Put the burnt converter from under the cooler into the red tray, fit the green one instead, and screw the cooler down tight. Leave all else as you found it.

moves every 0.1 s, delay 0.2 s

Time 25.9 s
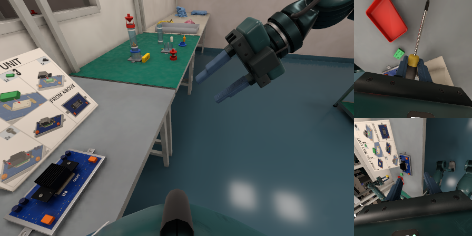C543 R518541319429571500571571499056e615498271 L352573265514599501445507583026e377529198 E500543

L556493512502505493500
L555495517502505493500
L554497520502506493500
L553498522502506493500e489506517
L553498522502506493500e487508522
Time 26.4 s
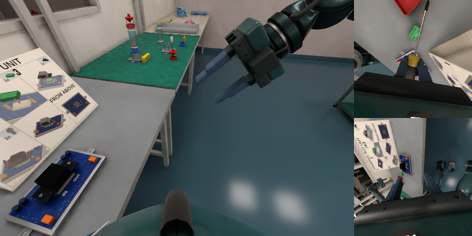C543 R518541319429571500571571499056e615498271 L381569270525597502455509589026e380527195 E500543

L553497523503506493500
L553497523503505493500
L553497523502505493500
L553497523502506494500
L553497522503506494500
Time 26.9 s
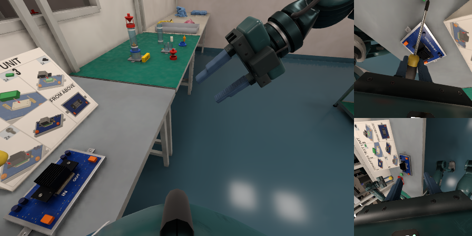C543 R518541319429571500571571499056e615498271 L411567282536593503466510594026e372530211 E500543

L554497522503505493500
L553497522503505493500
L553497523503505493500
L553497522503505494500
L553497522503505494500e508514563
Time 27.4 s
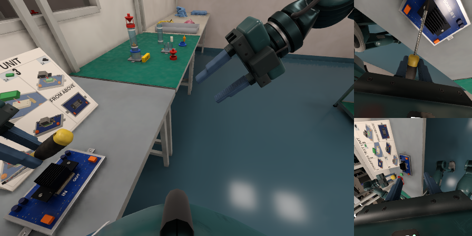C543 R518541319429571501571571499056e615498271 L435566293544590504476508597026e367535233 E500543

L552497522503505494500
L553497522503505494500
L553498522504505494500
L552497522504504494500
L551497522504504494500
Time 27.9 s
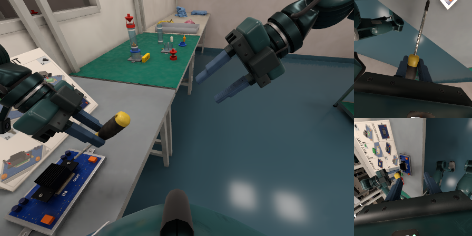C543 R518541319429571501571571499056e615498271 L463565304553585504486504599026e373543266 E500543

L550498521504504494500
L545498518503504495500
L538498515503503496500
L529498513503503497500e520500519
L521499509502502497500e514499512
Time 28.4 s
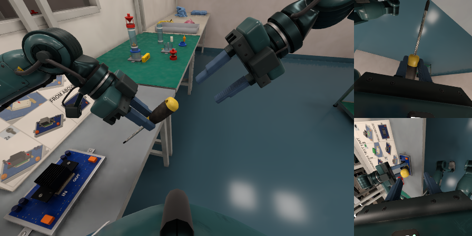C543 R518541319429571501571571499056e615498271 L491563316562578505495498600026e392548293 E500543

L512500505
hold
hold
hold
hold
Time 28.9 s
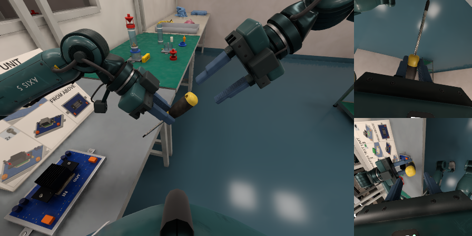C543 R518542319429571500571571499056e615498271 L499563319565576505497496600026e396548296 E500543

R492504503
R484509505501499500490
R478516505501499499500
R477520503501499499500
R478521500
R481519500
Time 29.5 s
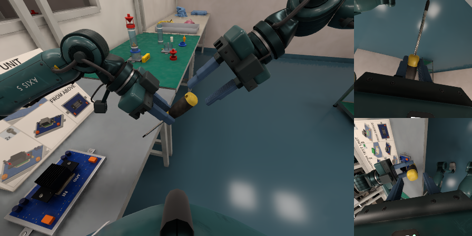C543 R512546321430571500571570501048e611497276 L499563319565576505497496600026e396548296 E500543

R486515500
R491510500
R495505500
hold
hold
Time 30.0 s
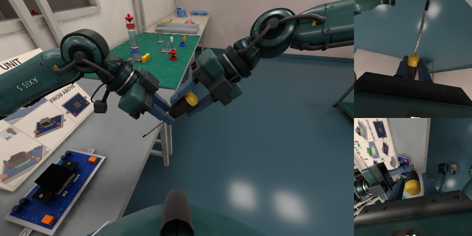C543 R503555321430572500572570501046e604497283 L499563319565576505497496600026e396548296 E500543

hold
hold
R498502499
R496503499501501499500
R497503500
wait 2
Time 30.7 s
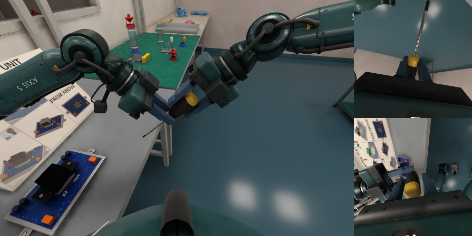C543 R501556321431572501572569501046e602496284 L499563319565576505497496600026e396548296 E500543

R500500500500500500460
R500500500500500500460
R500500500500500500460
R500500500500500500463
hold
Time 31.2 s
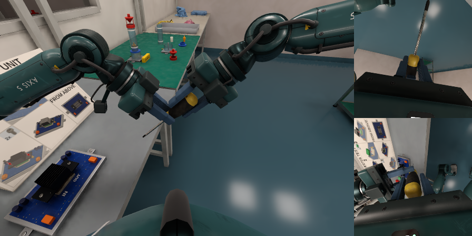C543 R501556321431572501572569501032e602496284 L499563319565576505497496600026e396548296 E500543

hold
hold
hold
L500500500500500500516
hold
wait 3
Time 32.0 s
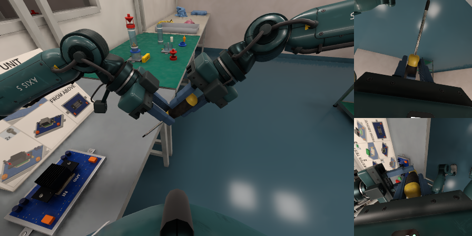C543 R501556321431572502572569501029e602496284 L499563319565576505497496600035e396548296 E500543

hold
L498497500
L494492500
L488486499
L484481499
L483479498
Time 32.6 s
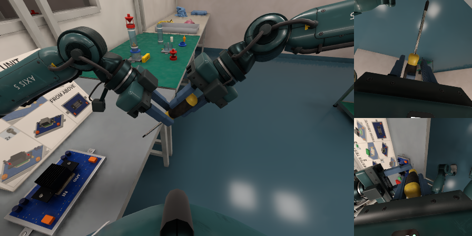C543 R501556321431572501572569501029e602496284 L498562319565576505497496600042e395548296 E500543

L483480498
L487486498
L494493500
hold
L501500500
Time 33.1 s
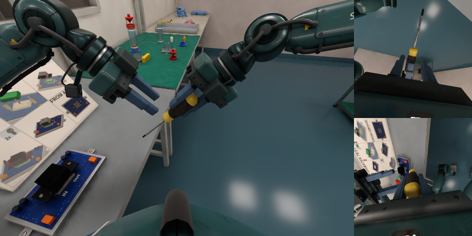C543 R501556321431572501572569501029e602496284 L489552319565576505497496600042e391544292 E500543

hold
B500500502
B500499507
B501499514
B501498522
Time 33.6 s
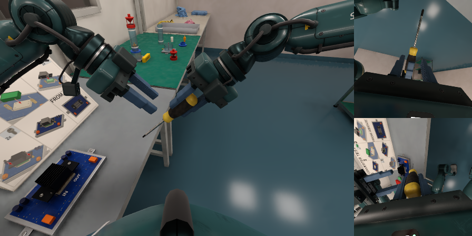C543 R501556321431572501572569501029e602496284 L489552319565576505497496600042e391543292 E500543

B501498530
B502497538
B502497545
B502496550
B503496556
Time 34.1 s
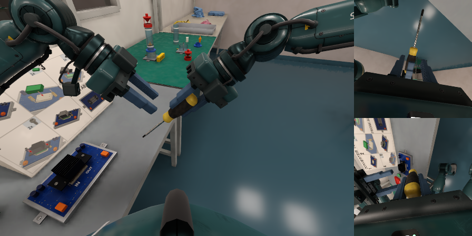C543 R501556321431572501572569501029e602496284 L489552319565576505497496600042e391543292 E500543

B503495562
B503495568
B503494572
B504494575
B504494579
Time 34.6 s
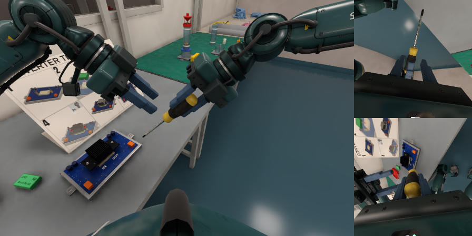C543 R501556321431572501572569501029e603496281 L489552319565576505497496600042e392543295 E500543

B504494581
B504494582
B504494584
B504494585
B504493584
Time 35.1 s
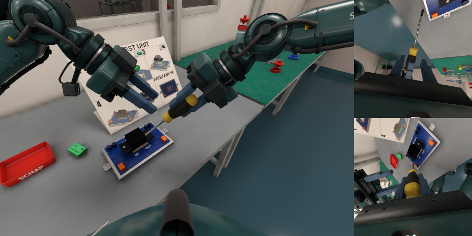C543 R501556321431572501572569501029e604496281 L489552319565576505497496600042e393544296 E500543

B504493583
B504494582
B504495579
B503495575
B503494571
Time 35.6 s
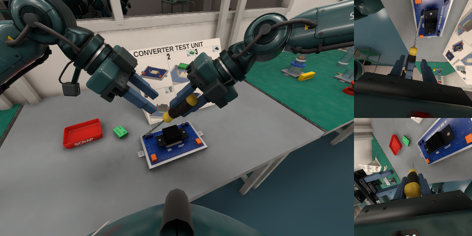C543 R501556321431572501572569501029e604496281 L489552319565576505497496600042e393544295 E500543

B503494566
B503495562
B503496556
B502496550
B502497543
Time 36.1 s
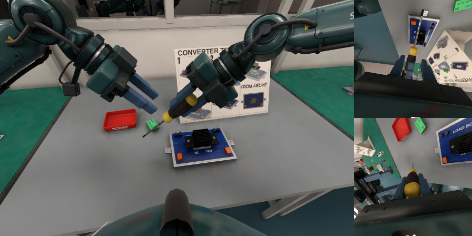C543 R501556321431572501572569501029e603496282 L489552319565576505497496600042e392543294 E500543

B502497537
B502498530
B501498522
B500499514
B500500507
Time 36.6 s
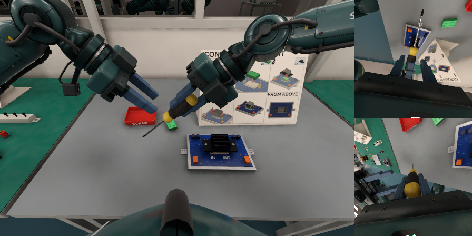C543 R501556321431572501572569501029e603496283 L489552319565576505497496600042e391543293 E500543

hold
hold
hold
hold
hold
L486503500500500504514
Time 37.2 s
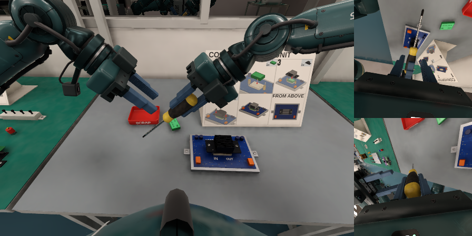C543 R501556321431572501572569501029e602496284 L489552319565576505497496600042e391544292 E500543

R501500500 L472507500500501509500
R504498500497503498500 L460510500499501513500
R509496501494506495500 L455512500499501515500
R513493502492509492500 L451513500499501516500
R516492503491512491500 L452515500499501516500
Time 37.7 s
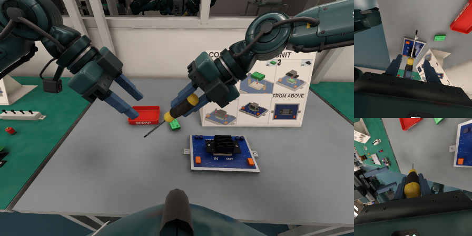C543 R503556321432574501574568497029e602495283 L476555319553585504498496600056e387542289 E500543

R518492503490514490500e496487489 L454520500499501516500
R519492503490514489500e499493493 L459526500499501516500
R519493503490515489500e500497496 L465534501499501516500
R518493503491515489500e500498498 L470539501499501516500
R518493504492515489500e500500500 L475539500499502515500
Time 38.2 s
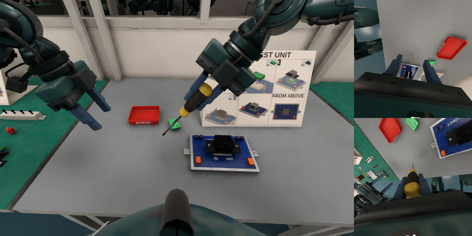C543 R512552323447585502580551468029e600488278 L452566319527596502501497600056e380541280 E500543

R518494504492516489500e500501501 L478535500499501514500
R517495503492517490500e498499500 L483528501500501512500
R517495503493517490500e497497500 L488520501500501509500
R517496503494516489500e496497500 L494511500
R517497504495516489500e495498502
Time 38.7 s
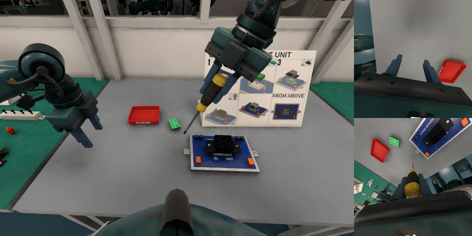C543 R521548324465594502573528438029e600488278 L441584319503600501504499600056e379545277 E500543

R516497503495517489500e495498502 L500500500
R515499503496517489500e493495501
R512508502497517489500e492498505
R506517501497517489500e489499508
R499522501498516490500
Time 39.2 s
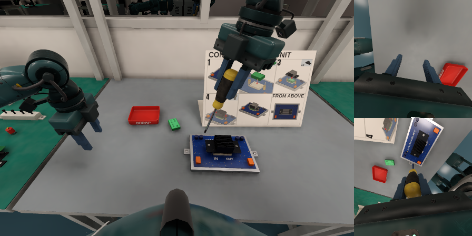C543 R530547326485599501554509416029e597486278 L440586319500600500504500600056e379546277 E500543

R495522501499515491500
R495519500500510494500
R497514499e495503508
R499507499500501500500e501505506
hold
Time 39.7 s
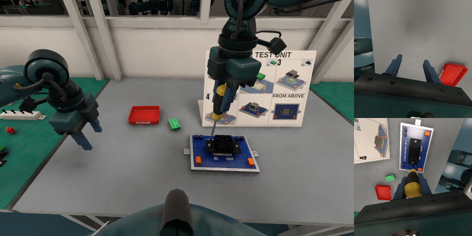C543 R529559326500600501532500405029e589485283 L440586319501600500504500600056e379546277 E500543

hold
hold
hold
R500500500
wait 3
R500502502500484500500
R500503504500467500500
R500504503500460500500
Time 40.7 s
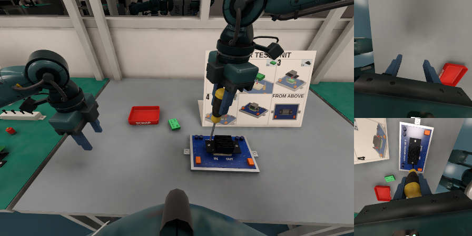C543 R529559326500600500532500405029e589486284 L440586319501600500504500600056e379546277 E500543

R500504501500460500500
R500505500500460500500
R500505500500463500500
R500503500500477500500
R500501500
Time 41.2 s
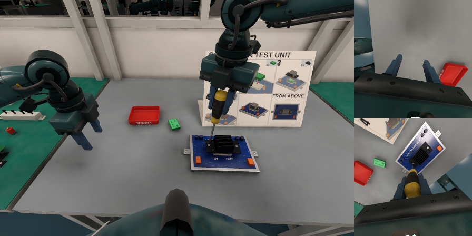C543 R529562327500600500585500447029e593493289 L440586319501600500504500600056e379546277 E500543

R499503500
R500505500500499500500
R500506500500492500500
R500506501500483500500e501504502
R500506501500468501500e503508504
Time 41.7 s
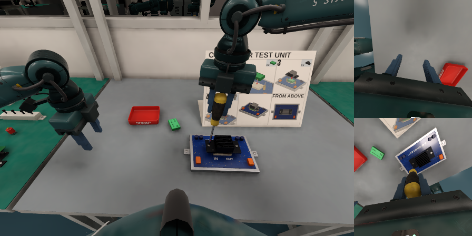C543 R529563327500600500594500466029e593495290 L440586319501600500504500600056e379546277 E500543

R500506501500454501500e505512506
R500506501500447501500e506514507
R500506501500446501500e506515506
R500506500501446501500e505515506
R500506500501446501500e505514506
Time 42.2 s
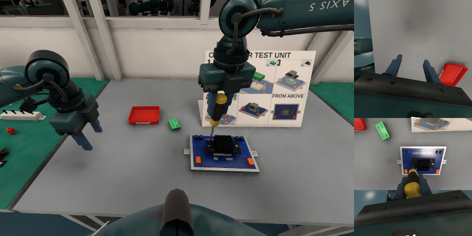C543 R529564328500600499592500539029e595501293 L440586319501600501504499600056e379546277 E500543

R500506501500445501500e504513506
R500506501500445500500
R500506500501446500500
R501506500501449501500
R501506501500468501500
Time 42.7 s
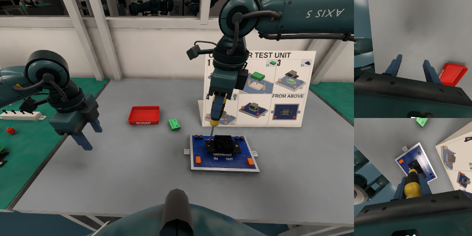C543 R528564327501600499527501596029e597505296 L440586319501600501504499600056e379546277 E500543

R501506501500488500500
R500506501
hold
hold
hold
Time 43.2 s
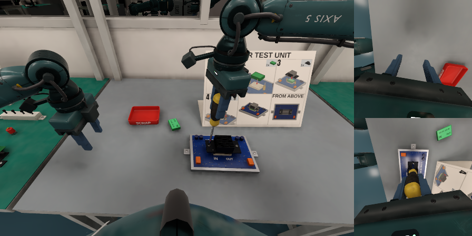C543 R528564327500600499479501598029e598509297 L440586319501600501504499600056e379546277 E500543

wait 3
R500506500501478500500e503504500
R500506499501456501500e503508502
R501506499500447501500e503510503
R501506500500446501500e503511503
R500506500500446500500e502513504
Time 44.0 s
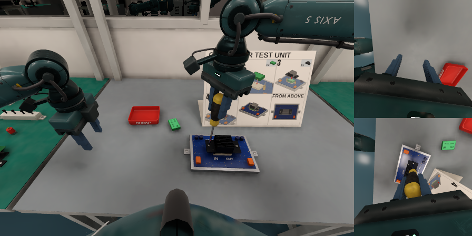C543 R528564327500600500442500581029e598510297 L440586319501600501504499600056e379546277 E500543

R500506500500446500500e502512504
R501506500500446500500e502511503
R501506500500446501500e503511502
R501506500500445500500e502511503
R500506500500449500500e501510503
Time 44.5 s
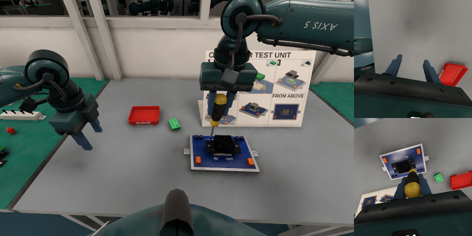C543 R528563326500600500400500495029e599515299 L440585319501600500504499600056e379546277 E500543

R500506501500467500500e501507502
hold
hold
R500506500
hold
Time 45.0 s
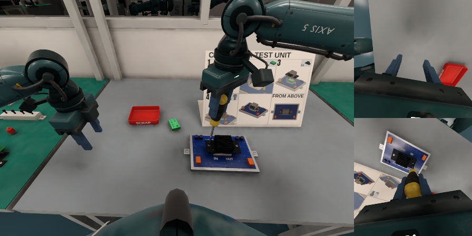C543 R529564326500600500420500441029e599518300 L440586319501600501504499600056e379546277 E500543

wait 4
R500499500
R500493501500504500500
R500492500500524500500
R499496499500546500500
R499500500500557500500e499489496
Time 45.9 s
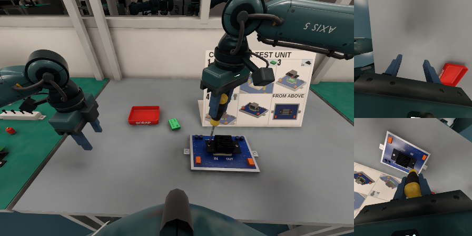C543 R529562326500600500418500442029e599517299 L440586319501600500504500600056e379546277 E500543

R499500501500559500500
R499499501500560500500
R500500500500559500500e499488496
R500500500500559500500
R500500501500559500500
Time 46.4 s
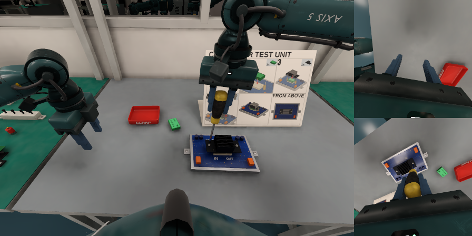C543 R528561326500600500407500536029e598512298 L440585319501600500504500600056e379546277 E500543

R499500501500559500500e497488495
R500500501500560500500
R500499501500559500500
R500500501500559499500e496487495
R500500501500559499500
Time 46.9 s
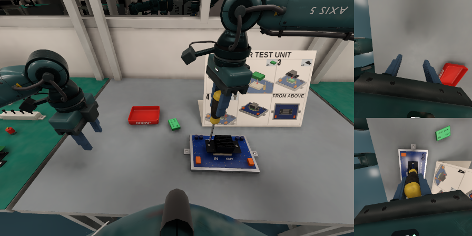C543 R528562327500600500490500599029e597506295 L440586319501600500504500600056e379546277 E500543

R500499500500559499500
R501500500500560500500e496486493
R501500501500560500500
R501500500500559499500
R501500500500559499500e493484492
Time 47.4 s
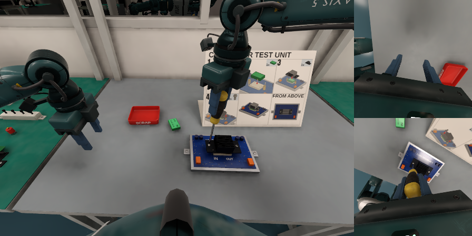C543 R528562327500600500584500554029e595499292 L440586319501600500504500600056e379546277 E500543

R501500500500559499500
R501499500500559500500
R500499499500560500500e490484490
R500500499500555499500
R500500500500535499500
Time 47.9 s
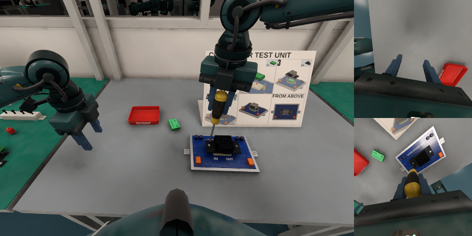C543 R529562327500600500586500449029e592491288 L440586319501600500504500600056e379546277 E500543

R501499500500513500500
hold
R500500500
hold
hold
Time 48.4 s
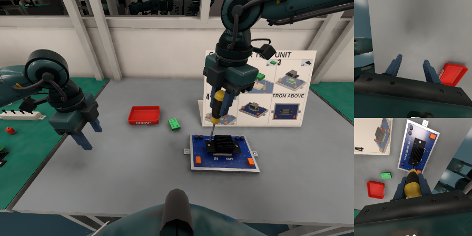C543 R529561327500600500548500412029e589487285 L440585319501600500504500600056e379546277 E500543

hold
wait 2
R500504499
R500508499500499500500
R501508500500492500500
R500506500500483500500
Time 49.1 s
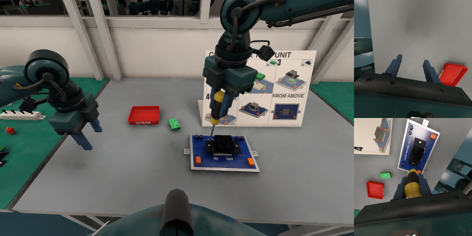C543 R529563327500600500549500413029e589487286 L440585319501600500504500600056e379546277 E500543

R500506501500466500500
R500506501500450501500
R501506501500443501500e509516509
R500506500500442501500e508515508
R500506500500441501500e507516508
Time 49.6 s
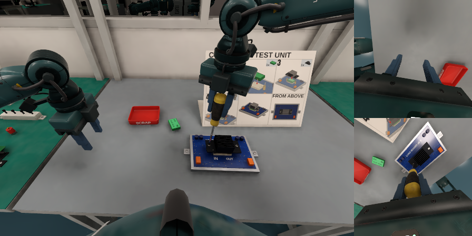C543 R529563327500600500589500453029e591492289 L440586319501600501504499600056e379546277 E500543

R500506500500442501500
R500506500500442501500
R500506500500442500500
R500506500500441500500e504514507
R500506500500441501500e504513506
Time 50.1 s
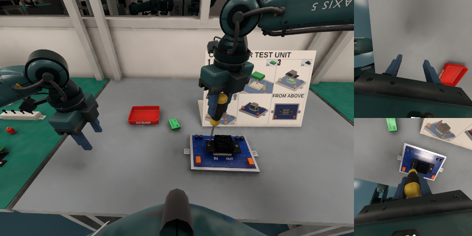C543 R528563327500600500583500555029e595499292 L440585319501600501504499600056e379546277 E500543

R500506500500442501500e505514506
R500506500500442501500e504515506
R500506500500442500500e504514505
R500506500500441500500e504514505
R501506500500441501500e504514505
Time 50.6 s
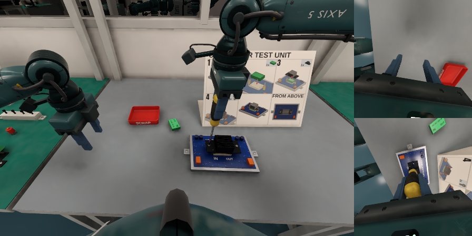C543 R528563327501600500481500598029e597506296 L440586319501600500504499600056e379546277 E500543

R501506500499442501500e505514504
R501505500500442501500e503513504
R501505499500442500500e503513504
R501505500500441500500e502512504
R501505500499442500500e501512504
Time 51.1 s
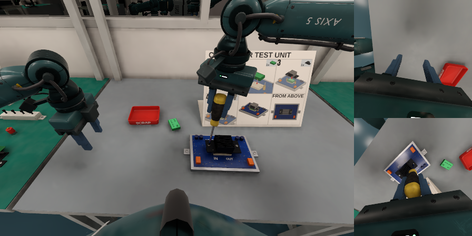C543 R528564326500600500405500530029e599513298 L440586319501600501504499600056e379546277 E500543

R501505500499442500500e502512503
R501504500500445500500e501510503
R501499500500465500500e501504501
R501493500499491500500
R500492500500522500500
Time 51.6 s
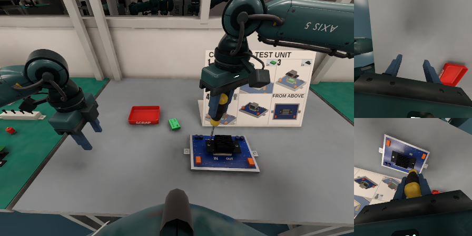C543 R529563326500600500417501444029e599516299 L440585319501600500504499600056e379546277 E500543

R499496500500546500500
R499499500500556500500e499488496
R499500500500559500500
R499500500500559500500
R499500501500559500500e499490496
